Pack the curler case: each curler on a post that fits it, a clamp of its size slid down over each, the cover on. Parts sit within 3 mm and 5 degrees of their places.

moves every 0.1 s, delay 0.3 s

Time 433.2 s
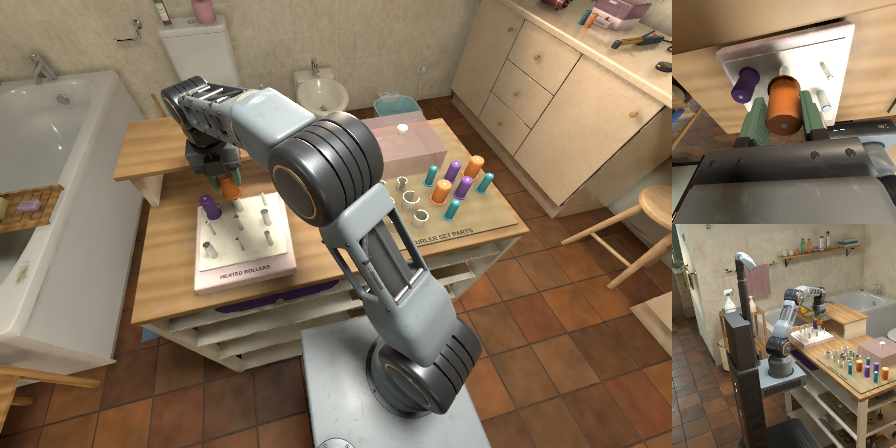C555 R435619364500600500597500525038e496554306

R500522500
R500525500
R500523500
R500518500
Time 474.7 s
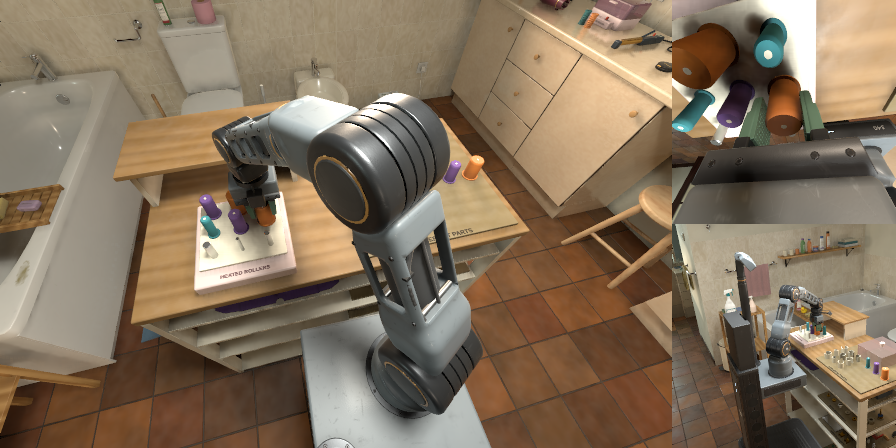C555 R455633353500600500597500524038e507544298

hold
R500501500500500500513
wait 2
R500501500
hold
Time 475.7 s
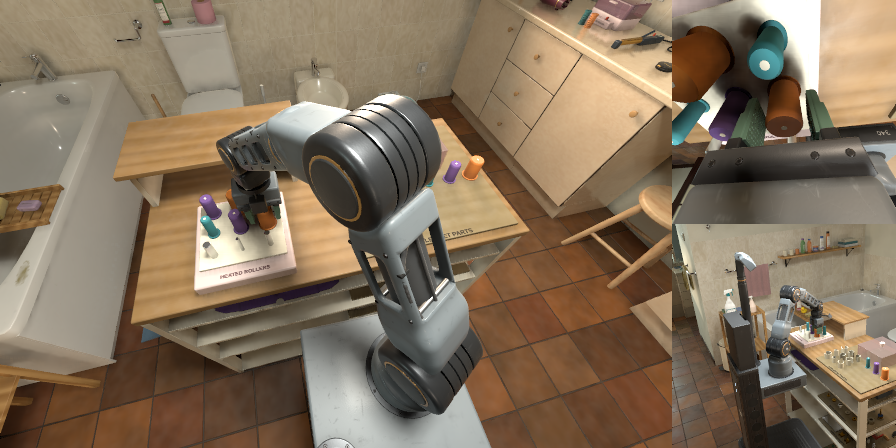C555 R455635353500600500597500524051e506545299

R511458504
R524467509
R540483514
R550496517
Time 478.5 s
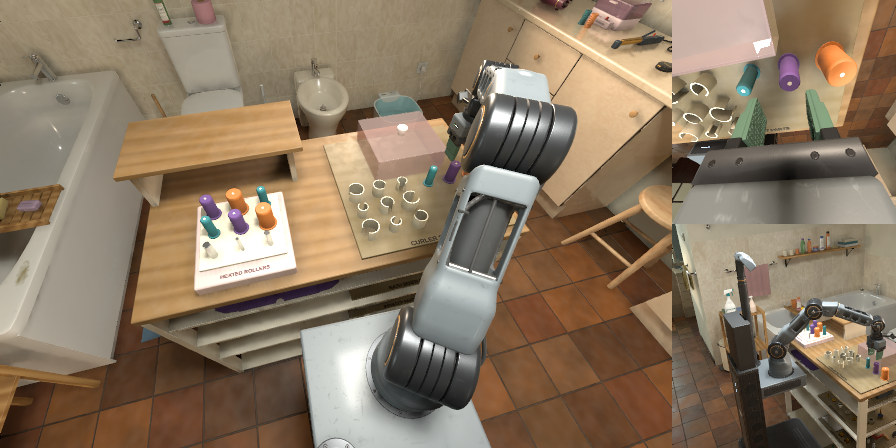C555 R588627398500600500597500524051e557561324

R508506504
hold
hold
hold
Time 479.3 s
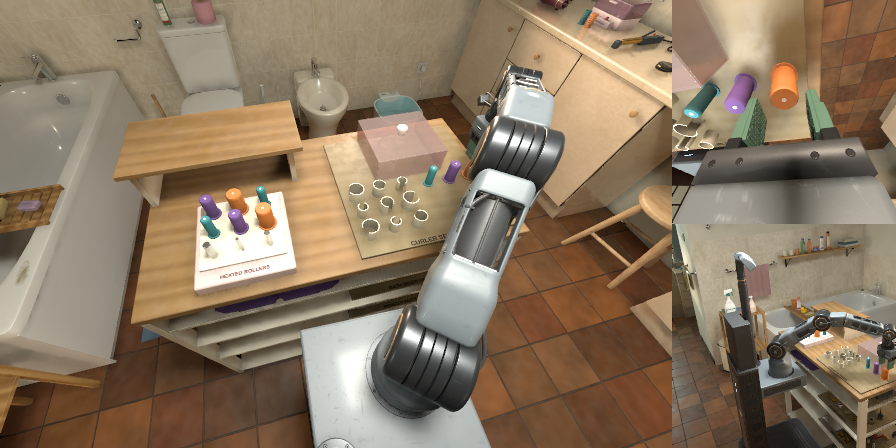C555 R600632403501600500597499524051e562569329

R500512499
hold
hold
hold
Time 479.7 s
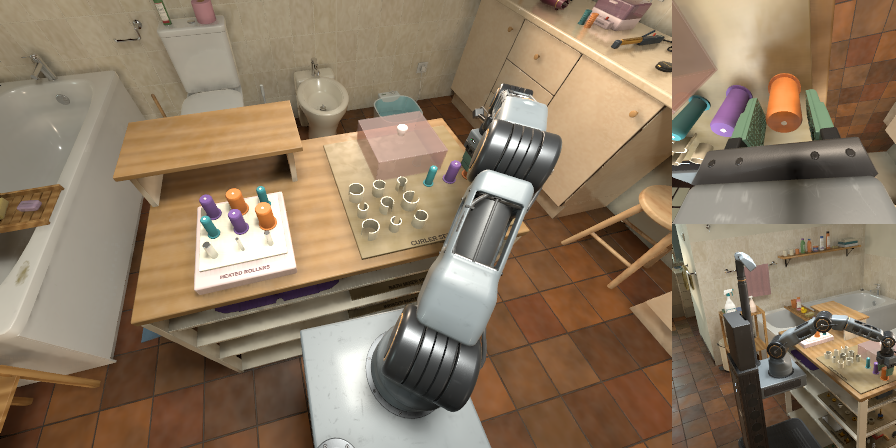C555 R600643402500600500597500523051e563571330

R500500501500500500460
R500500500500500500460
R500500500500500500460
hold
R500500500500500500460
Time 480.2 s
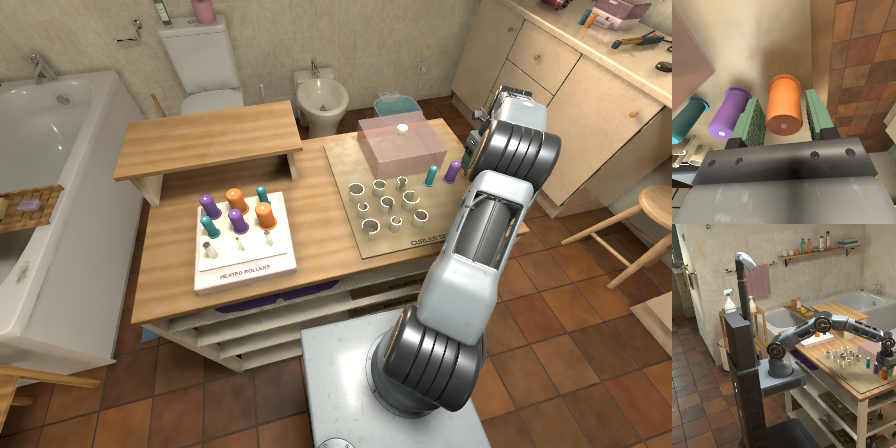C555 R600643403500600500597500523051e563572330

R500500500500500500462
hold
hold
R500491500
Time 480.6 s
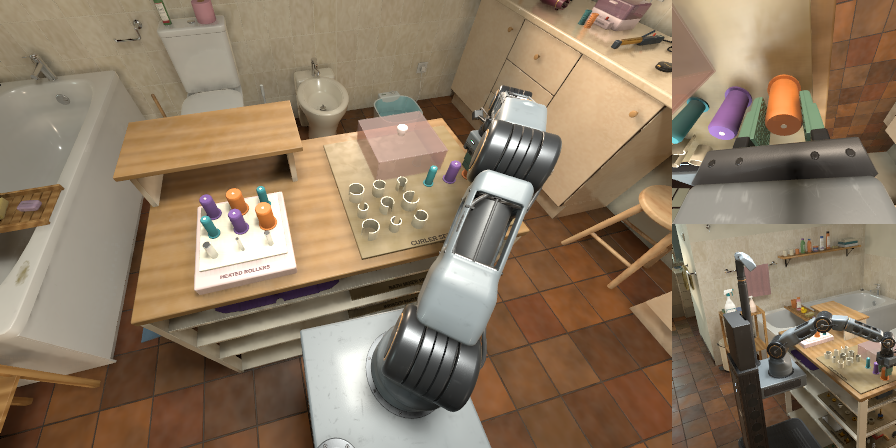C555 R600643403500600500597500523038e563571330

R500475500
R497461499
R492453497
R481456492
R466468486
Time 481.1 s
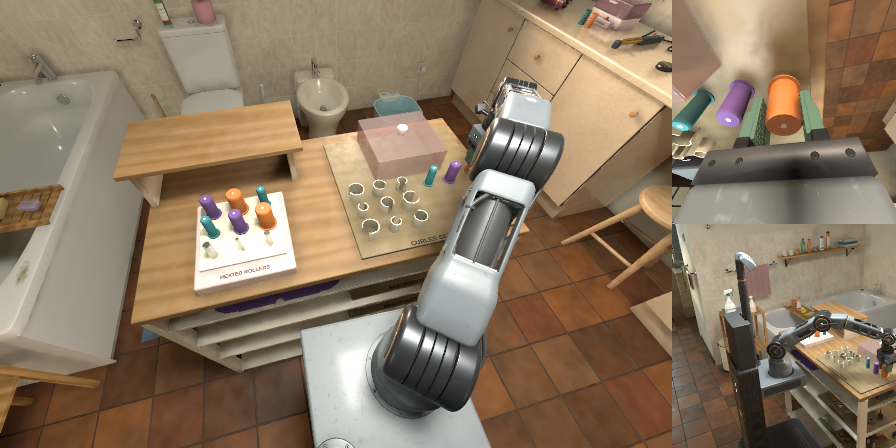C555 R600633402500600500597500523038e562568328

R455480482
R451489479
R450495478
R450497478
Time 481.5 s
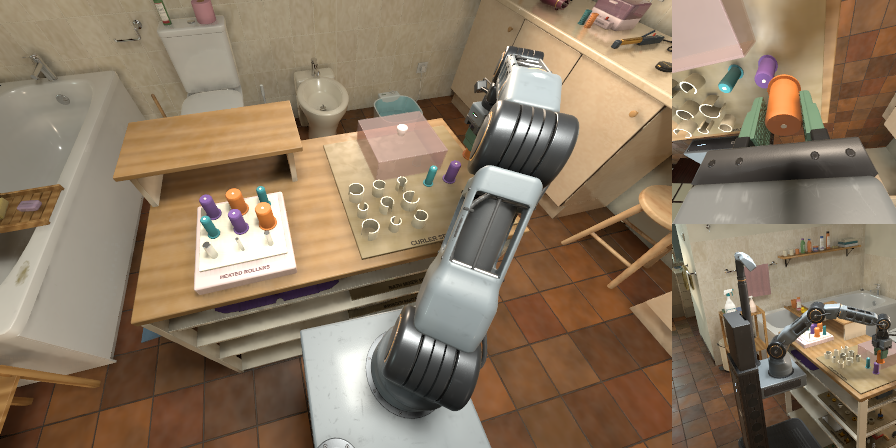C555 R587619397500600501597500523038e554556320

R450498479
R449499479
R449500478499499500500
R449499478
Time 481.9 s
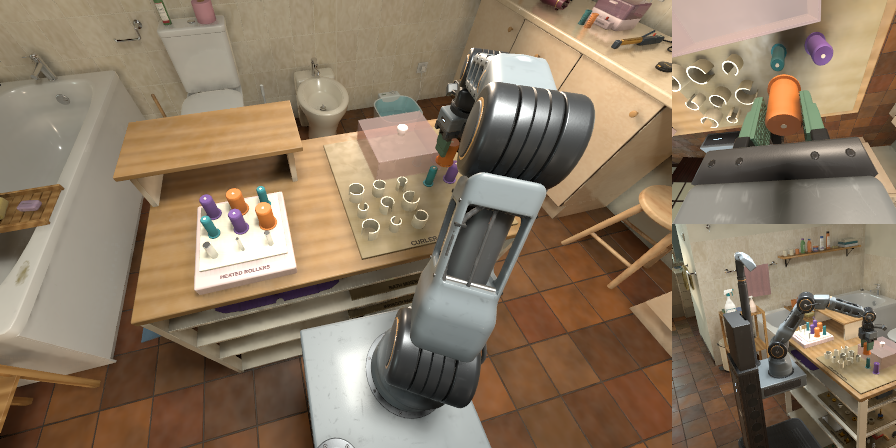C555 R567617389500600501597500523038e546547311

R449499479
R449499479
R450499479
R450499479
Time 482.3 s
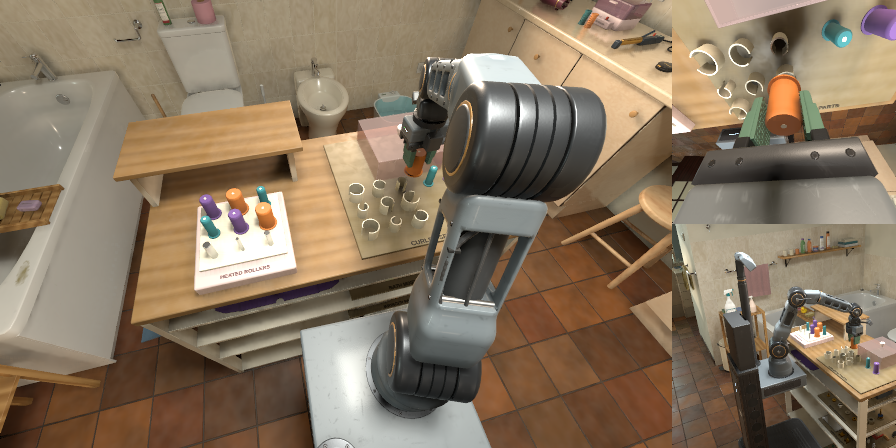C555 R545617379501600500597499524038e537541301

R449500479
R449500479
R449499479
R449499479
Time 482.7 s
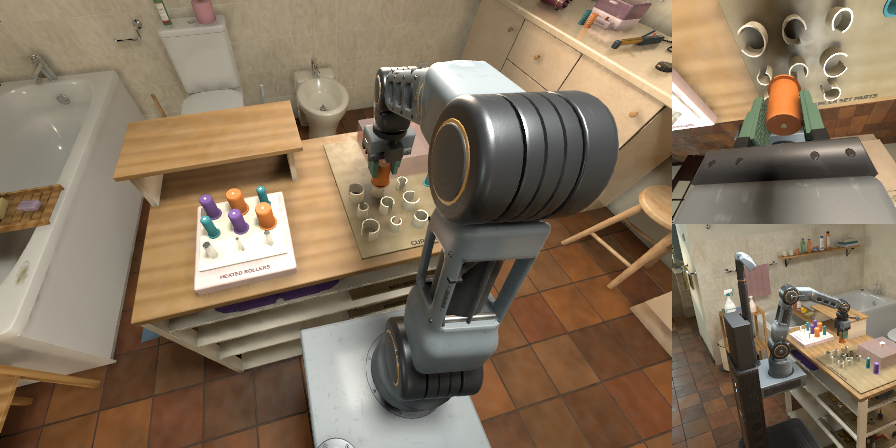C555 R520616369501600500597499524038e530537290

R449499478
R449499479
R449499479
R449499479
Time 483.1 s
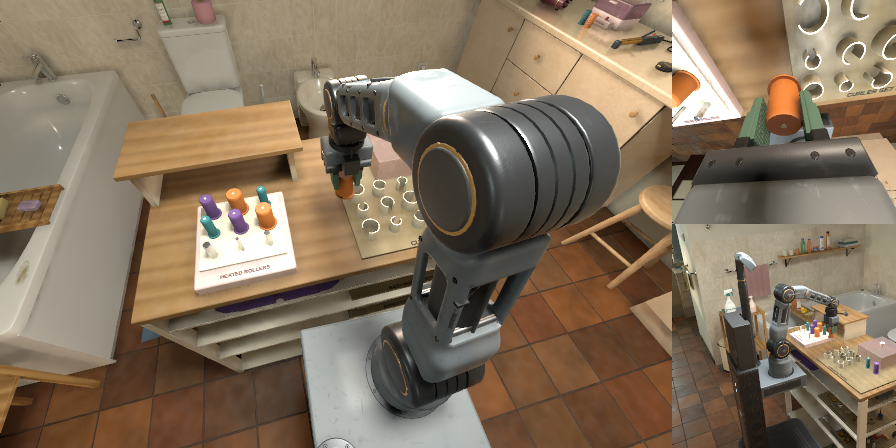C555 R498616360500600500597499524038e527536286

R449499479
R449500479
R448500479
R448499479
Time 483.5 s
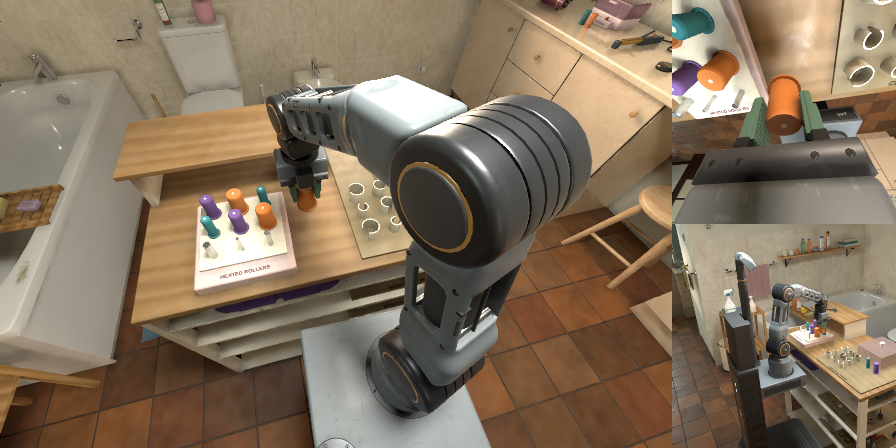C555 R479615351500600500597500524038e524537285

R448500479500500500500
R449501479
R449501479
R449502479
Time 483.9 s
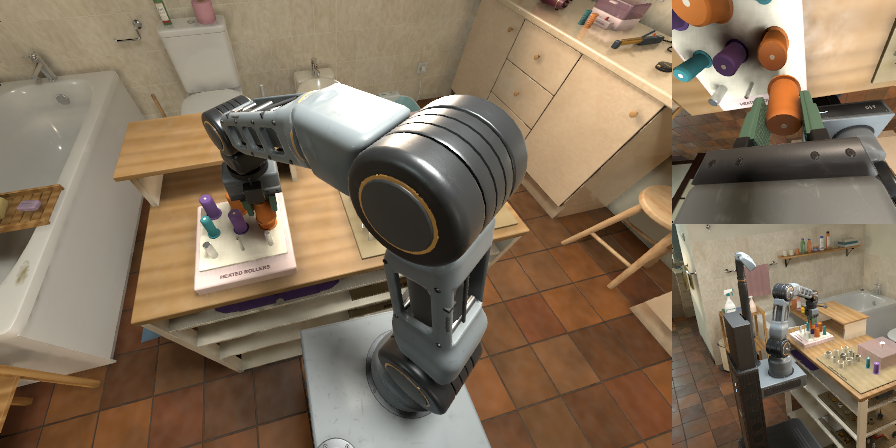C555 R457615342500600500597500524038e516538287

R454505482
R464509486
R478508491
R490504496
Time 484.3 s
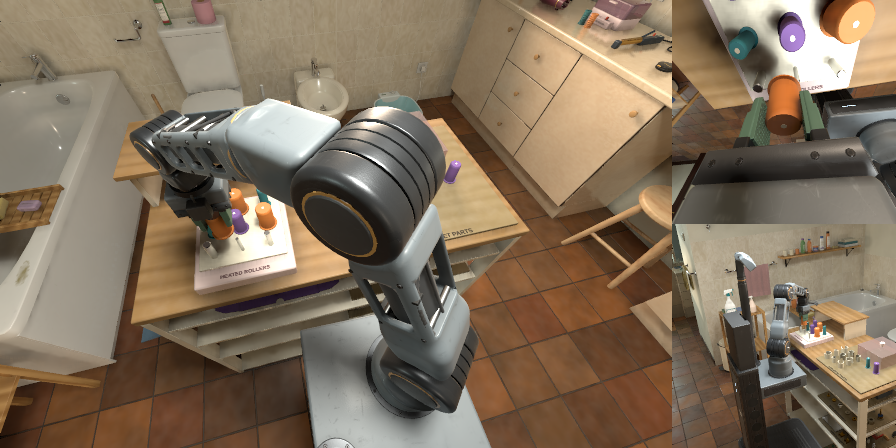C555 R433616332501600501597499524038e502543289

hold
hold
R500506500
R500513500
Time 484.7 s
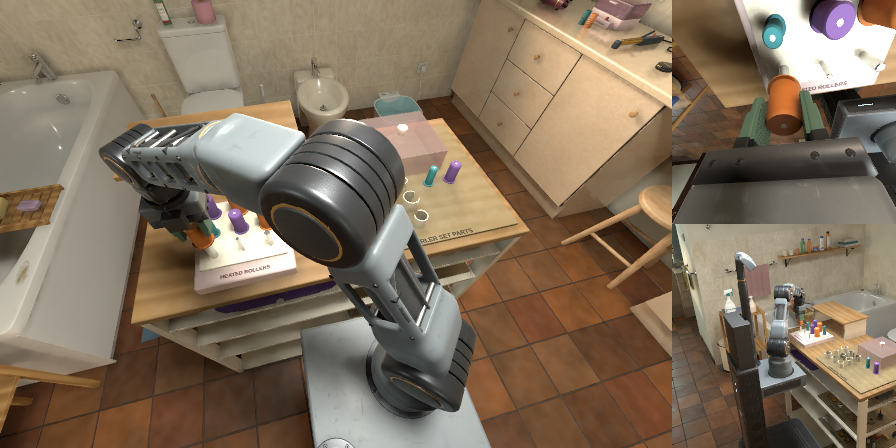C555 R427618330500600500597500524038e498545290

R500516500
R500517500
R500521500
R500525500
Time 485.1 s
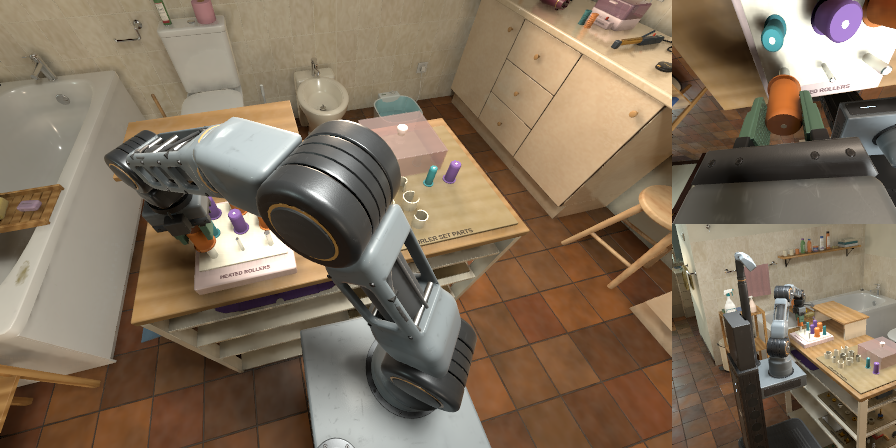C555 R427622330500600500597500524038e497546290

R500523500
R500518501
R500509501
R500503500
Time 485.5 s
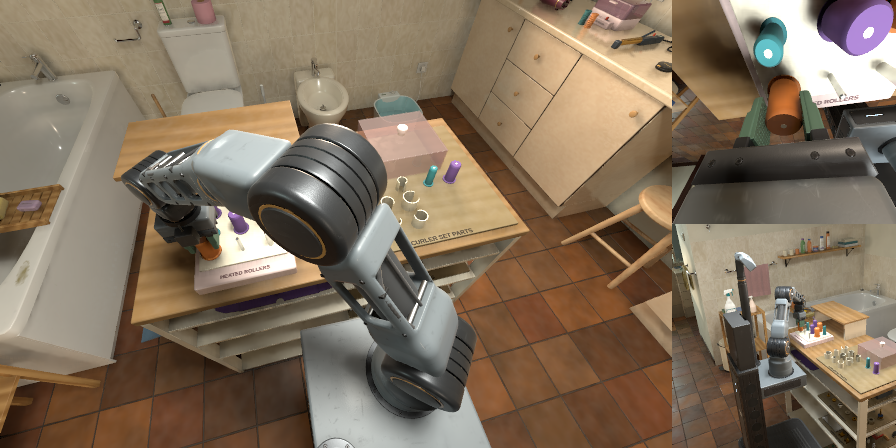C555 R427633329500600500597500524038e494548292

hold
hold
R500502500500500500510
R500502500500500500509
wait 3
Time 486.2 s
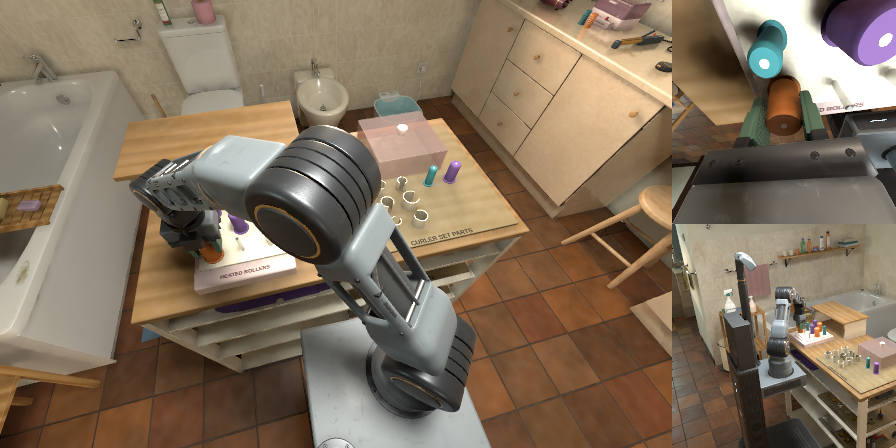C555 R427635330499600500597500524038e493549292

hold
R500490500
R500474500
R504463502
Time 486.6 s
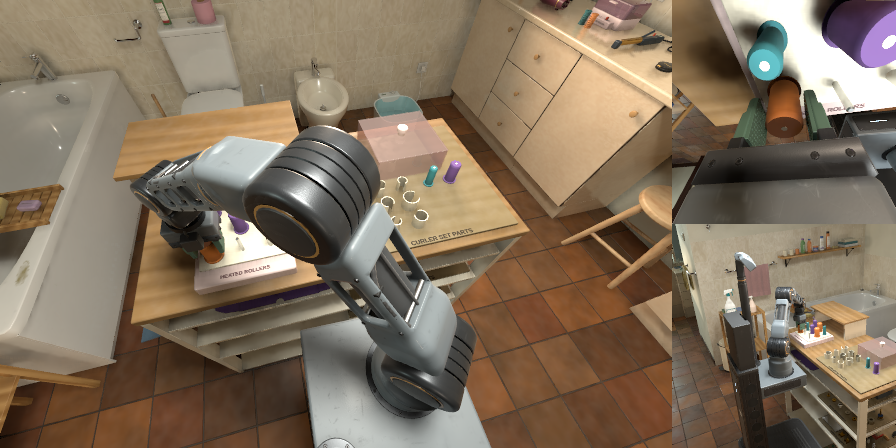C555 R427635330500600500597500524047e493549292

R511458506
R524467512
R538483518
R548496522
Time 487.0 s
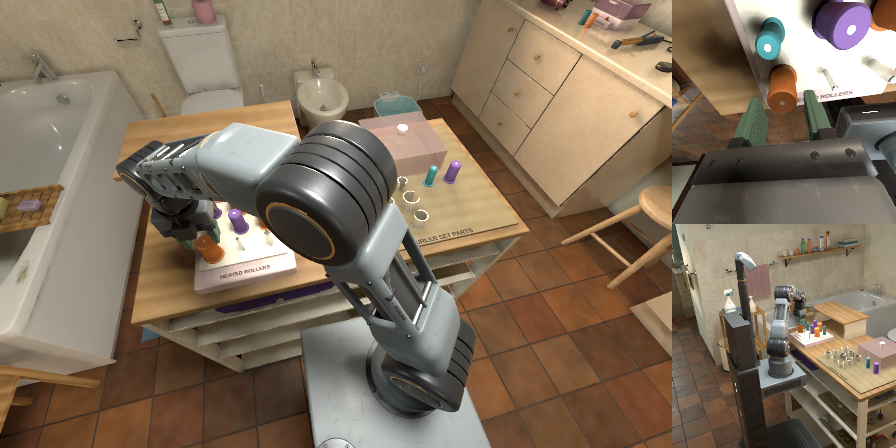C555 R429621331500600501597500524047e499545290

R550502523
R550504523
R550504523
R550504523
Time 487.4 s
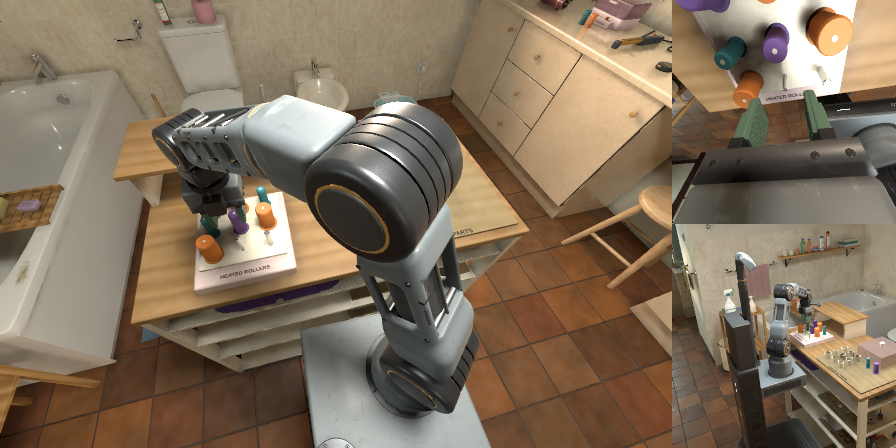C555 R448617340499600500597501524047e510540289

R550505523
R550505523
R550505523
R551504523
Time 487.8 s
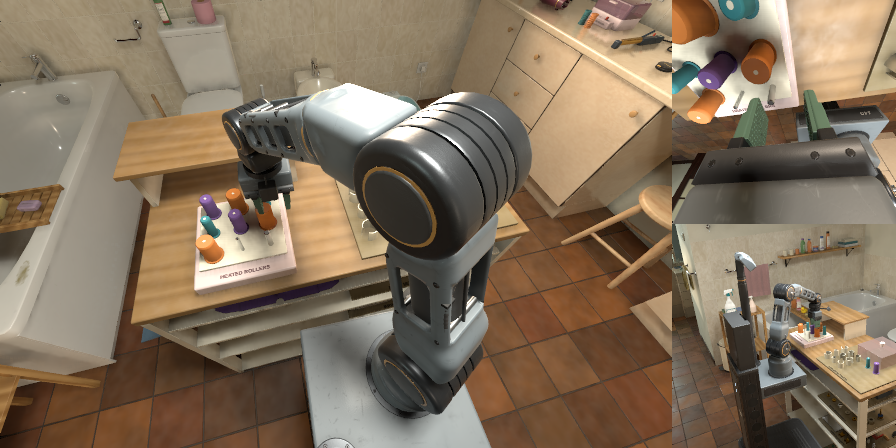C555 R470619350499600500597501524047e519538288

R550504524
R550505524
R550506524
R550505523
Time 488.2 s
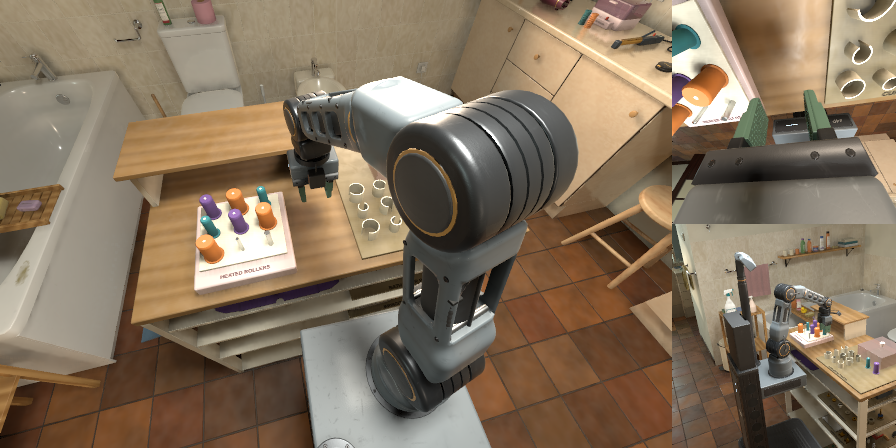C555 R492621360499600500597501524047e524537289

R550505523
R550505524
R551505524
R551505524
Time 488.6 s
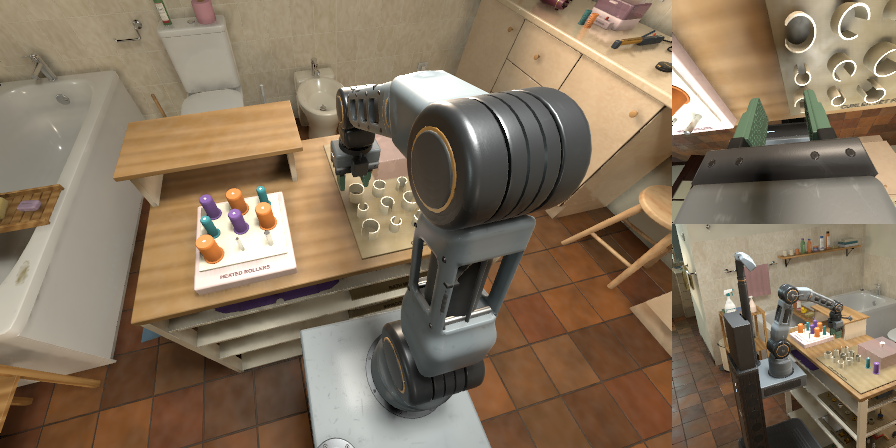C555 R511622368500600500597500524047e527538292

R550505524
R550505524
R550506524
R550508524500501500500
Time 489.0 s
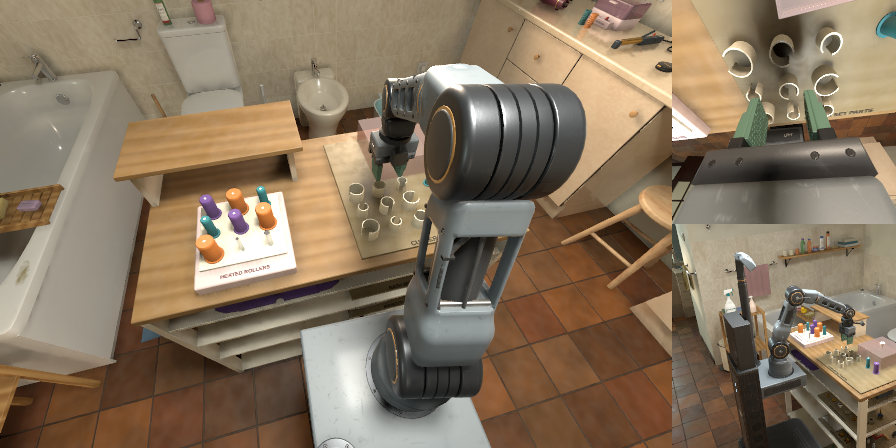C555 R536625379500600500597500524047e534541302

R550510524
R544512521
R533514516
R519512510
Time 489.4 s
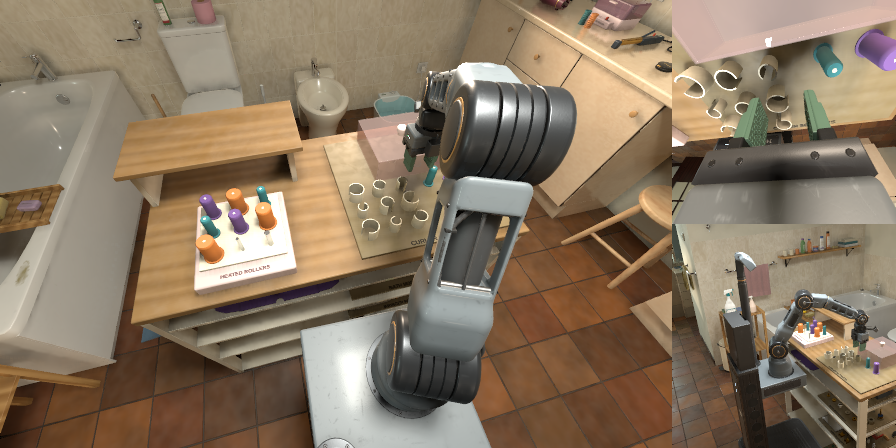C555 R555627388499600500597501524047e539545310

R508506504
hold
R500500500
hold
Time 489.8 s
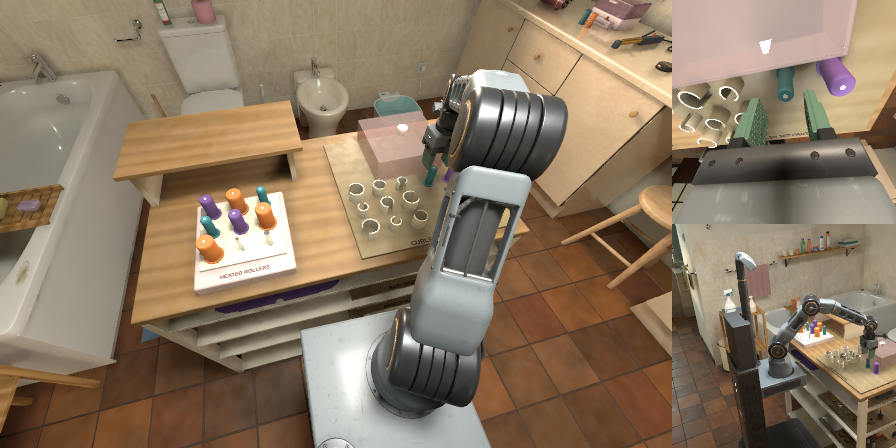C555 R567632394500600500597501523047e546552318

R500507501500500500488
R499518502
R499524502
R500524501
R500517500
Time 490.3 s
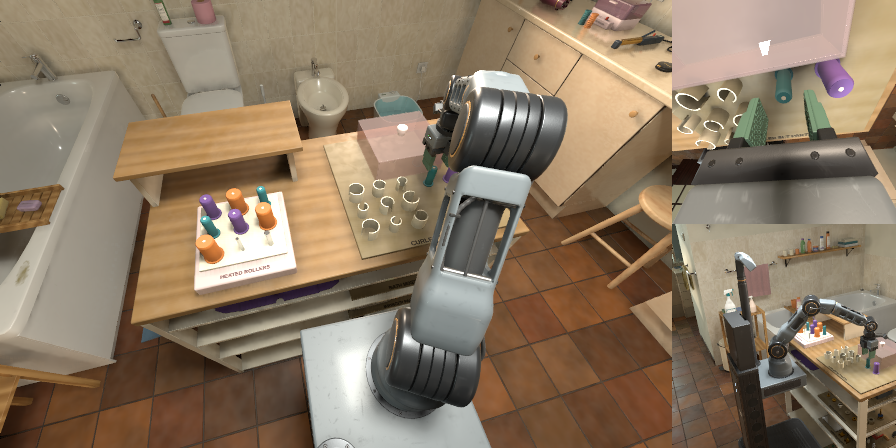C555 R567634394500600500597500523047e546553320

hold
R500501500
hold
R500500500
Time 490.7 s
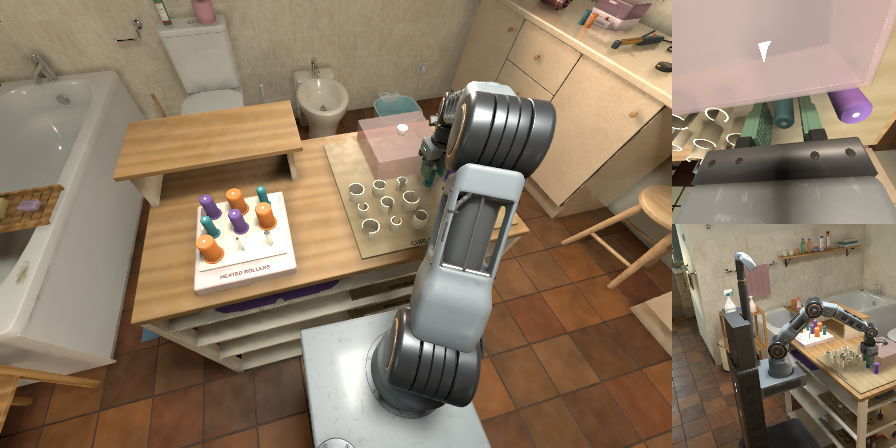C555 R567643395500600500597500524035e547555322

hold
hold
R500500500500500500466
hold
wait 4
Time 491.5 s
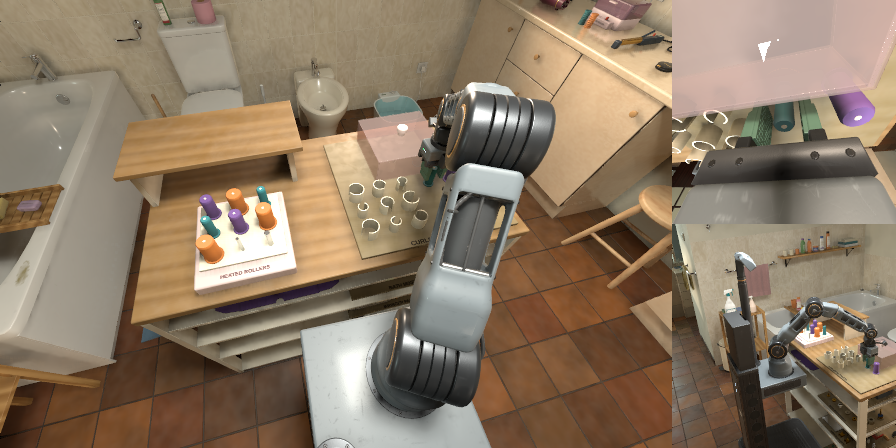C555 R567643395500600500597500524035e547555322

hold
hold
R496493498
R489480495
R478471490
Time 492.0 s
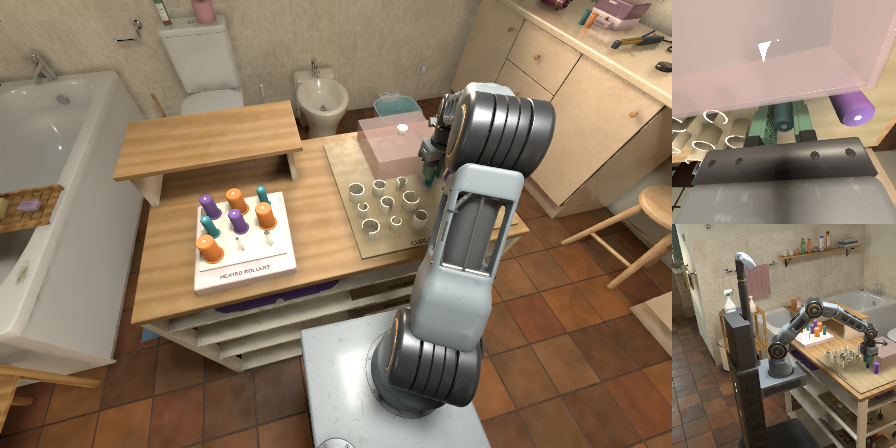C555 R567643395500600500597500524022e547555322

R467473483
R458478479
R454483477
R453487477
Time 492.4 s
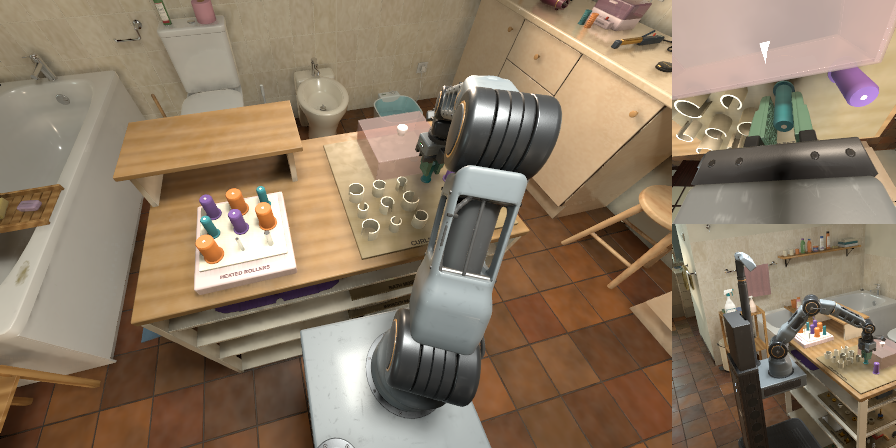C555 R562636392500600500597500523022e544551317

R452490477
R452492476
R452493476
R452494476
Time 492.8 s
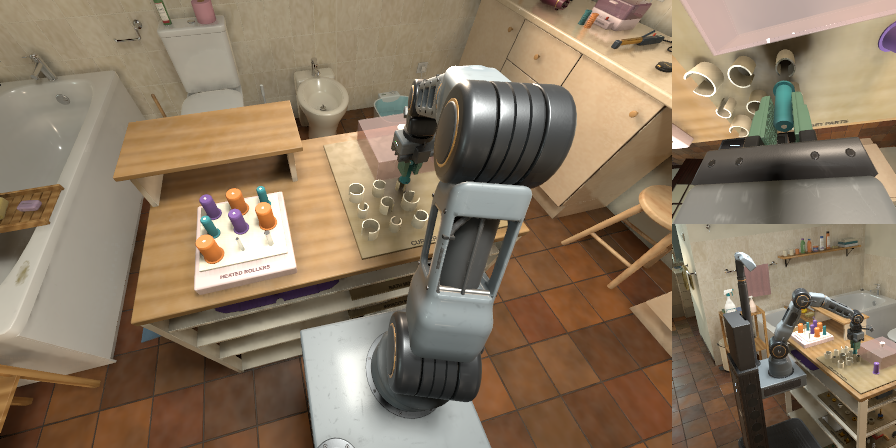C555 R540627381500600500597500523022e534542303

R451494477500499500500
R451494477
R451494476
R452494476
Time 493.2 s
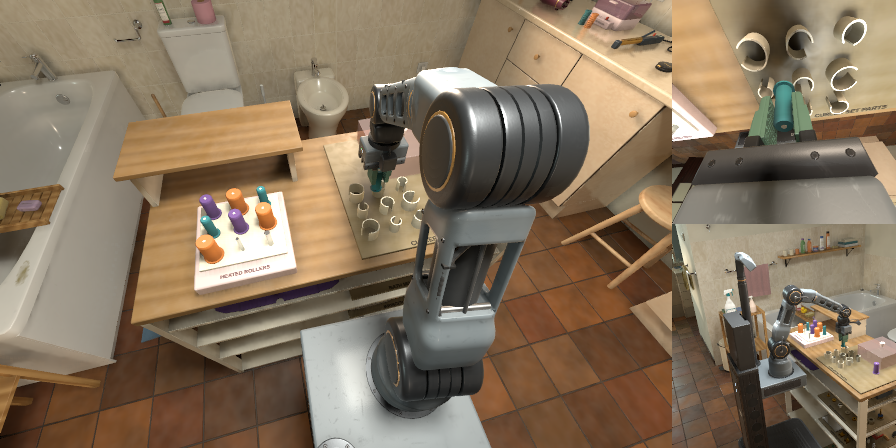C555 R519624371500600500597500524022e529538294

R452494477
R451494477
R451494477
R451494476
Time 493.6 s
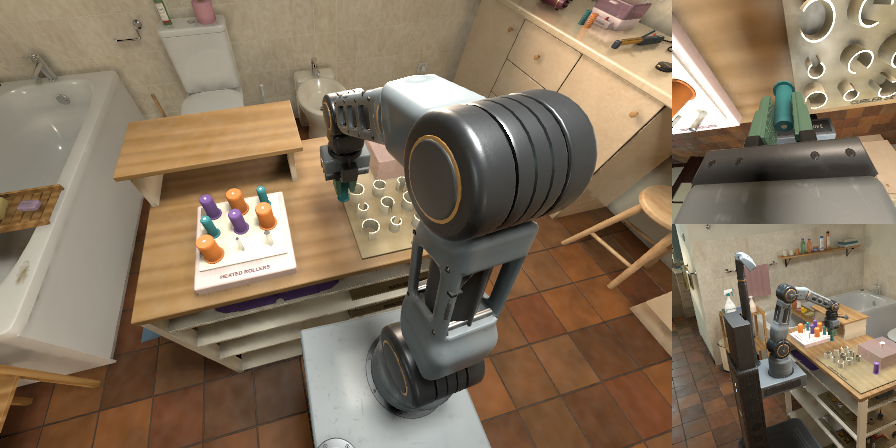C555 R498621361501600501597499524022e525537288

R451494476
R451495477
R451495477
R451496477
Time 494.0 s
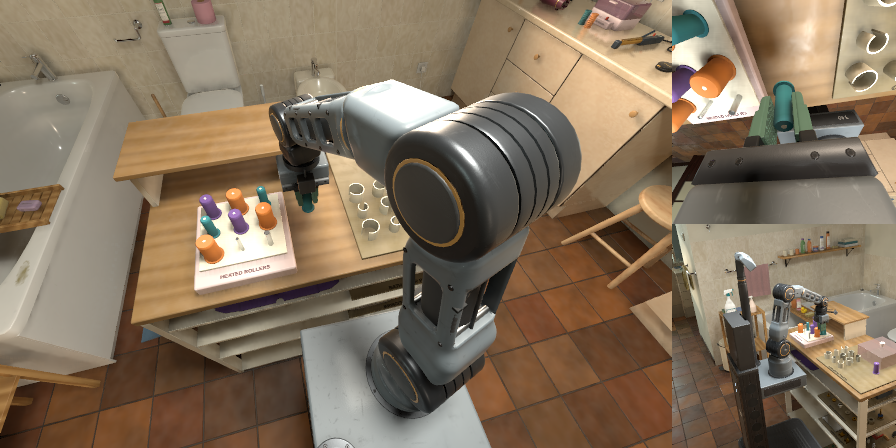C555 R477619350500600501597499524022e521537286

R451497477
R456501479499499500500
R466505484
R478505490
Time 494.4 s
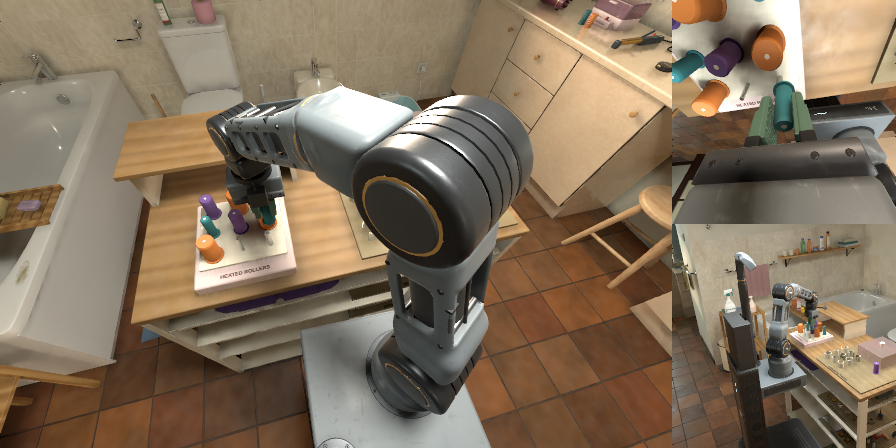C555 R458617341500600501597500524022e516538286

R491503496
R498501499
hold
hold
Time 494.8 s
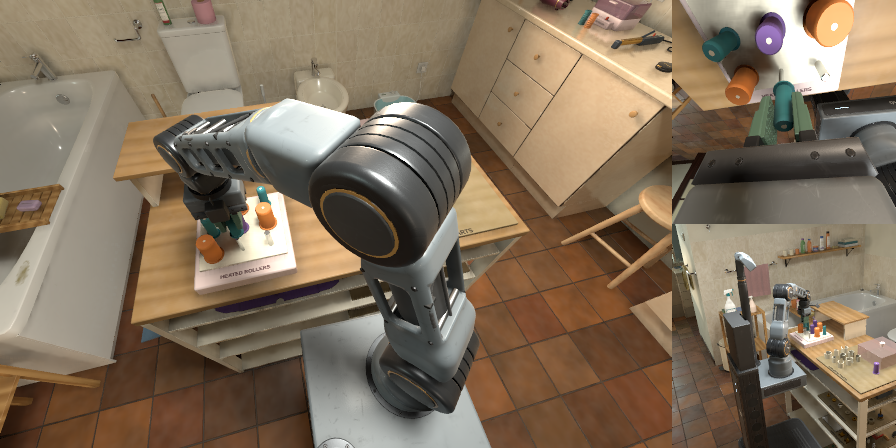C555 R443618334501600500597499525022e508541288

R500506500
R501512500
R501515500
R500517500
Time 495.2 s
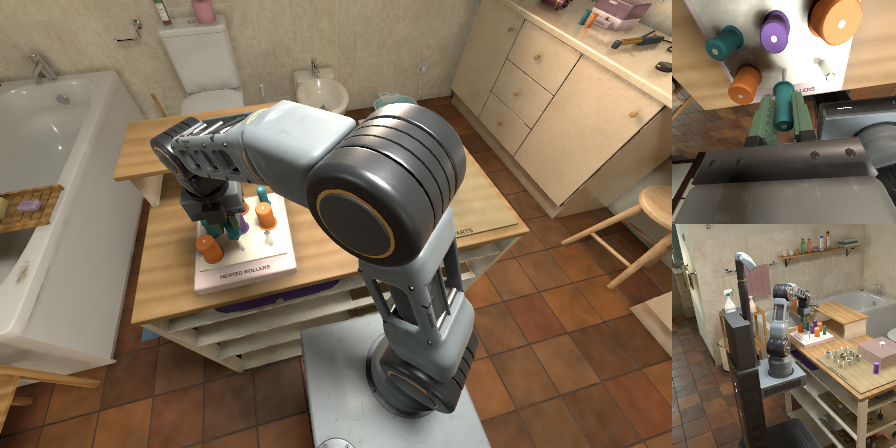C555 R443619334500600500597500525022e508541288

R500522500
R500525500
R500523500
R500518500
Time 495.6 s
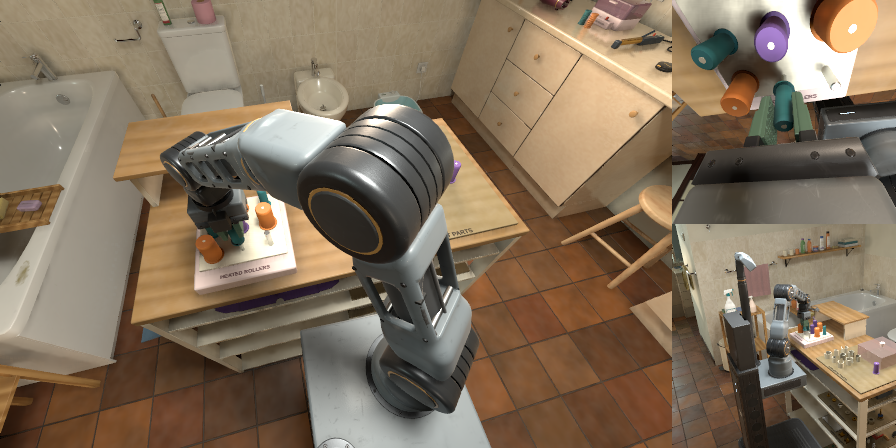C555 R443627334500600500597500525022e505542290

R500509500
R500503500
hold
hold
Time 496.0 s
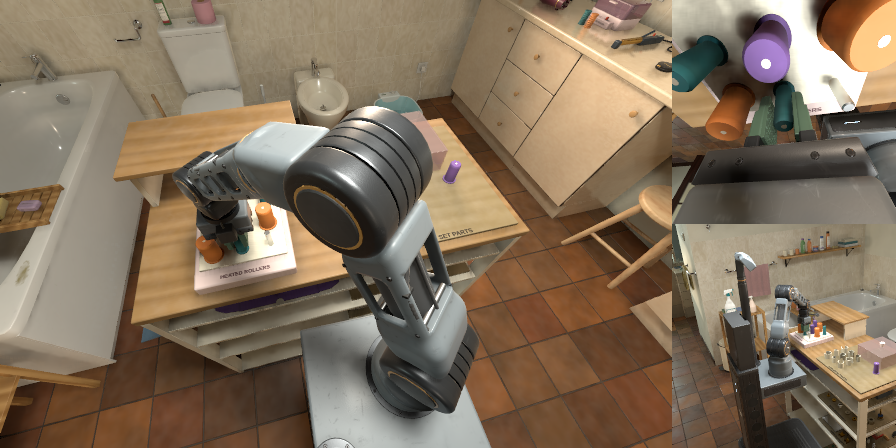C555 R443635334500600500597500525022e503544291

R500501500500500500521
hold
hold
hold
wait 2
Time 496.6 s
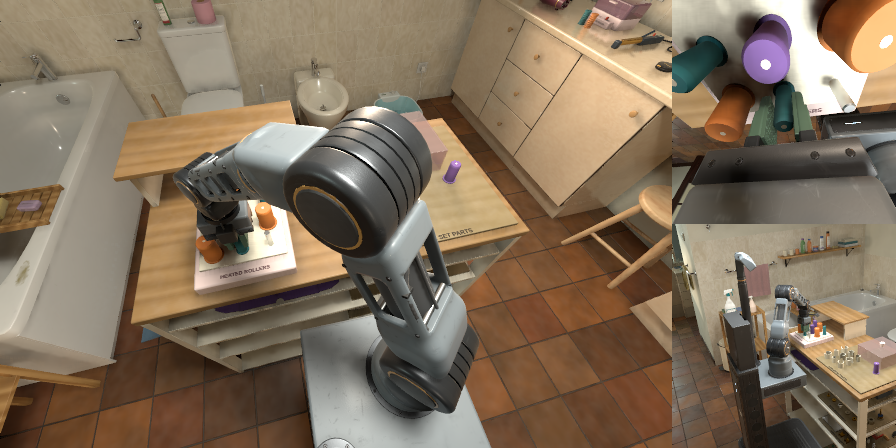C555 R443635334500600500597500525026e503544291

R500491500
R500475500
R504463502
R511458506
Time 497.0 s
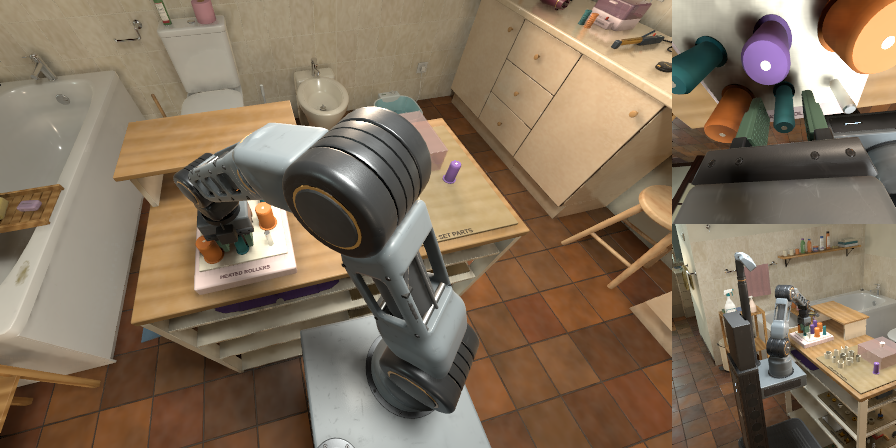C555 R443635334500600500597500525043e503544291

R524467512
R539483519
R548496522
R550502523
